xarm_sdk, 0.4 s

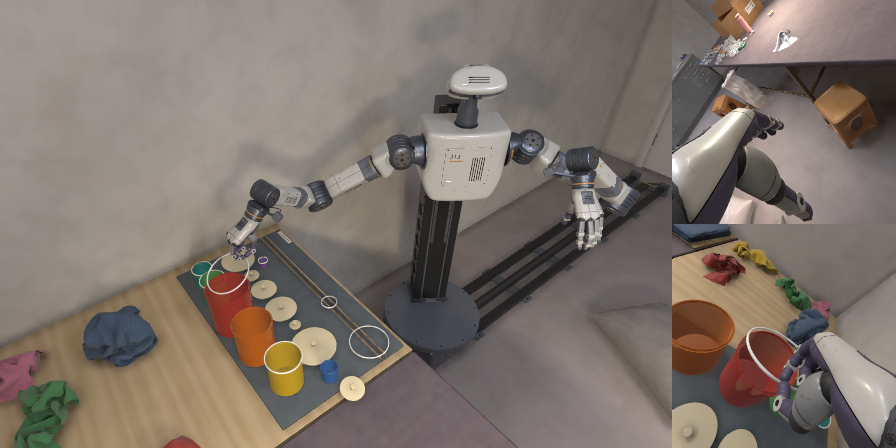R 390 -757 250, 7 -2 -100, 58 -82 6, 0, tips 17 38 106, 19 52 108, 6 45 63, -10 42 57, -22 42 51. L 441 250 342, 0 0 -100, -100 0 0, 96, tips 15 12 123, 21 -106 124, 4 -106 125, -13 -107 122, -28 -104 102. Base. Camera 1499 -494 1253, -78 2 -62, 4 100 -2
right.set_servo_cartesian([389.7, -757.2, 250.3, 176.8, -2.8, 35.3])
right.set_gripper_position(0)
right.move_thumb(17.1, 38.1, 105.7)
right.move_index(19.0, 51.8, 108.4)
right.move_middle(6.4, 44.6, 63.3)
right.move_ring(-10.4, 41.9, 56.5)
right.move_little(-22.0, 41.5, 51.2)
left.set_servo_cartesian([440.6, 250.3, 341.8, -180.0, 0.0, -90.0])
left.set_gripper_position(850)
left.move_thumb(15.0, 12.0, 123.1)
left.move_index(21.1, -105.7, 124.2)
left.move_middle(4.0, -106.2, 125.3)
left.move_ring(-12.6, -106.9, 121.5)
left.move_little(-28.2, -104.4, 102.2)
base.move(0.0, 0.0, 0.0)

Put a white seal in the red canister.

right.set_servo_cartesian([404.3, -768.9, 233.9, 176.2, -3.0, 35.4])
right.move_thumb(17.6, 42.0, 104.0)
right.move_index(19.7, 46.8, 105.2)
right.move_middle(6.4, 44.6, 63.2)
right.move_ring(-10.6, 42.1, 56.4)
right.move_little(-21.7, 41.5, 51.1)
left.set_servo_cartesian([440.5, 250.5, 341.8, -180.0, 0.0, -90.0])
